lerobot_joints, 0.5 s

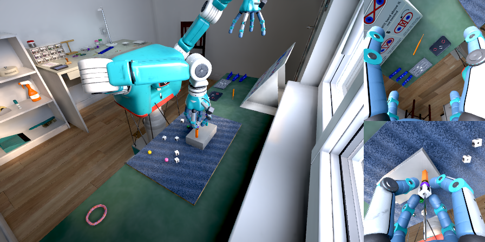R joints 122 67 -95 95 -64 87 37, 512 -250 123, 0 0 -100, -98 -20 0, 25, tips 0 -19 123, 19 0 123, 0 19 123, -19 0 123. L joints 149 35 -117 35 -37 116 -62, 522 162 368, 0 0 -100, 0 -100 0, 126, tips 0 73 123, 73 0 123, 0 -73 123, -73 0 123. Torso joints 202. Base. Camera 767 -691 514, -48 64 -60, 82 57 -5
{"right_j1.pos": 122.0, "right_j2.pos": 67.5, "right_j3.pos": -95.2, "right_j4.pos": 94.6, "right_j5.pos": -64.2, "right_j6.pos": 87.2, "right_j7.pos": 37.4, "right_grip.pos": 20, "right_thumb_x.pos": 0.0, "right_thumb_y.pos": -19.2, "right_thumb_z.pos": 123.1, "right_index_x.pos": 19.1, "right_index_y.pos": 0.0, "right_index_z.pos": 123.2, "right_middle_x.pos": 0.0, "right_middle_y.pos": 19.1, "right_middle_z.pos": 123.3, "right_ring_x.pos": -19.0, "right_ring_y.pos": 0.0, "right_ring_z.pos": 123.3, "left_j1.pos": 149.4, "left_j2.pos": 35.1, "left_j3.pos": -116.8, "left_j4.pos": 34.8, "left_j5.pos": -37.4, "left_j6.pos": 115.5, "left_j7.pos": -62.0, "left_grip.pos": 100, "left_thumb_x.pos": 0.0, "left_thumb_y.pos": 72.7, "left_thumb_z.pos": 123.1, "left_index_x.pos": 72.8, "left_index_y.pos": 0.0, "left_index_z.pos": 123.1, "left_middle_x.pos": 0.0, "left_middle_y.pos": -72.8, "left_middle_z.pos": 123.1, "left_ring_x.pos": -72.8, "left_ring_y.pos": 0.0, "left_ring_z.pos": 123.1, "t1.pos": 201.6, "forward.pos": 0.0, "left.pos": 0.0, "turn_left.pos": 0.0}

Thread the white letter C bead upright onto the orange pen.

{"right_j1.pos": 124.2, "right_j2.pos": 67.2, "right_j3.pos": -94.3, "right_j4.pos": 92.1, "right_j5.pos": -62.5, "right_j6.pos": 90.4, "right_j7.pos": 39.1, "right_grip.pos": 20, "right_thumb_x.pos": 0.0, "right_thumb_y.pos": -19.3, "right_thumb_z.pos": 123.1, "right_index_x.pos": 19.3, "right_index_y.pos": 0.0, "right_index_z.pos": 123.2, "right_middle_x.pos": 0.0, "right_middle_y.pos": 19.2, "right_middle_z.pos": 123.2, "right_ring_x.pos": -19.2, "right_ring_y.pos": 0.0, "right_ring_z.pos": 123.3, "left_j1.pos": 149.4, "left_j2.pos": 35.1, "left_j3.pos": -116.8, "left_j4.pos": 34.9, "left_j5.pos": -37.4, "left_j6.pos": 115.5, "left_j7.pos": -62.0, "left_grip.pos": 100, "left_thumb_x.pos": 0.0, "left_thumb_y.pos": 72.7, "left_thumb_z.pos": 123.1, "left_index_x.pos": 72.8, "left_index_y.pos": 0.0, "left_index_z.pos": 123.1, "left_middle_x.pos": 0.0, "left_middle_y.pos": -72.8, "left_middle_z.pos": 123.1, "left_ring_x.pos": -72.8, "left_ring_y.pos": 0.0, "left_ring_z.pos": 123.1, "t1.pos": 201.6, "forward.pos": 0.0, "left.pos": 0.0, "turn_left.pos": 0.0}
